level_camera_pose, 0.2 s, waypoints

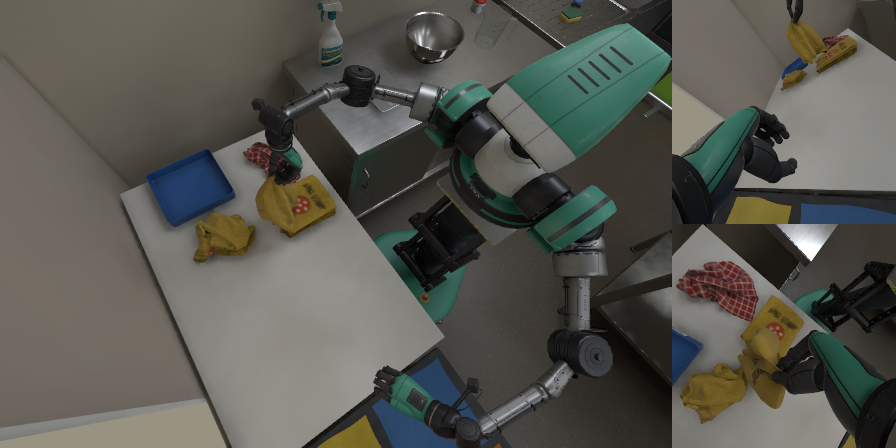R -139 808 542, -47 82 -32, 69 57 45, 0, tips 20 39 125, 20 54 126, 6 48 125, -12 47 122, -28 49 109. L 192 943 4, -28 94 20, 76 34 -55, 33, tips 15 -23 124, 21 -71 125, 4 -71 125, -12 -72 122, -27 -73 109. Base. Camera 1916, 5 90 43, 100 -5 0
R465702386453582468569557545000t500500500i500500500m500500500r500500500l500500500 L548736251472594520576534445033t500500500i500500500m500500500r500500500l500500500 B500500500

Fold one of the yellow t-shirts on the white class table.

R467702384452582468568558545000t499535482i499478491m499492496 L546734253474594522577534445045t500508500i500492500m500492500r500493500l500492500
